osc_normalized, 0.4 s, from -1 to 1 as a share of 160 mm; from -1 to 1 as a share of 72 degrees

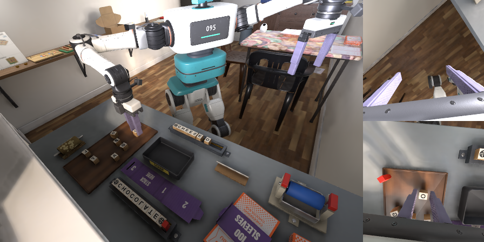R 300 -453 35, 0 0 -100, 89 46 0, 36. L 481 229 228, 0 0 -100, 0 -100 0, 128. Camera 873 -435 526, -71 25 -66, 39 92 -8

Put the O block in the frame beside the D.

[0.000, 0.000, 0.006, 0.000, 0.000, 0.000, 0.77, 0.000, 0.000, 0.000, 0.000, 0.000, 0.000, -1.00]
